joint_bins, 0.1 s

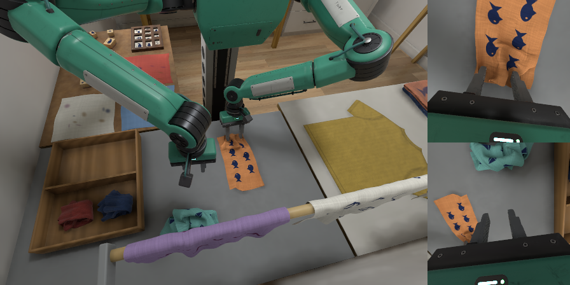R joints 112 45 -124 102 -79 69 -122, 587 -265 192, 0 0 -100, -12 -99 0, 35. L joints 88 -2 -124 112 -124 69 -53, 400 -69 17, 31 -1 -95, 1 -100 1, 46. Torso joints 654. Base. Camera 826 -283 719, -50 15 -85, 24 97 3

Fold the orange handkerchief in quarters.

128 128 128 128 128 128 128 81 128 127 128 127 129 128 128 116 128 128 128 128
